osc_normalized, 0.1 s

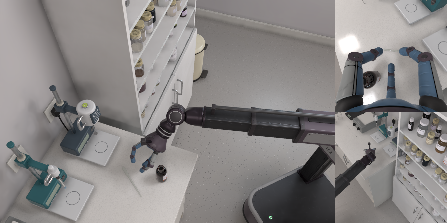R 849 -326 1009, 72 22 -66, -7 -92 -39, 44, tips 0 -30 147, 26 15 147, -26 15 147. Camera 966 213 2139, -23 -52 -82, -91 42 -1

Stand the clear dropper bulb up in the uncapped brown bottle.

[0.024, -0.017, -0.025, 0.057, 0.054, -0.091, 0.38, 0.000, 0.000, 0.000, 0.000, 0.000, 0.000, 0.000, 0.000, 0.000]
